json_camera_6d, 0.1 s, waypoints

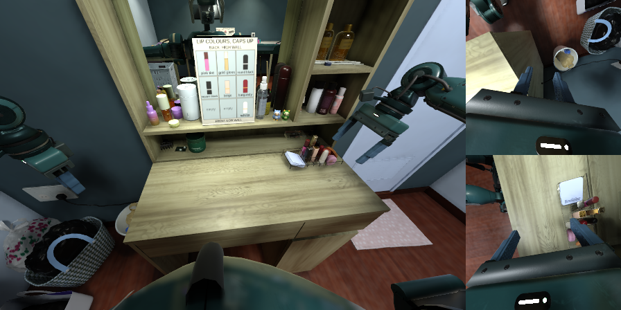R 355 -23 477, -40 71 57, -12 -66 74, 102. L -424 79 410, 0 75 66, -91 -28 32, 42. Base. Head -7 41. Camera 1212, 0 -75 -66
{"right": {"position": [0.355, -0.023, 0.477], "rotation": [-0.908, -0.227, -0.353, -0.123, -0.661, 0.740], "gripper": 0.102}, "left": {"position": [-0.424, 0.079, 0.410], "rotation": [-0.420, 0.598, -0.683, -0.908, -0.276, 0.316], "gripper": 0.042}, "base": [0.000, 0.000, 0.000], "head": [-0.119, 0.720]}

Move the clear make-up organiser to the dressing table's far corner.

{"right": {"position": [0.356, -0.006, 0.458], "rotation": [-0.905, -0.231, -0.358, -0.126, -0.658, 0.743], "gripper": 0.101}, "left": {"position": [-0.424, 0.079, 0.410], "rotation": [-0.417, 0.601, -0.682, -0.909, -0.280, 0.309], "gripper": 0.042}, "base": [0.000, 0.000, 0.000], "head": [-0.110, 0.720]}
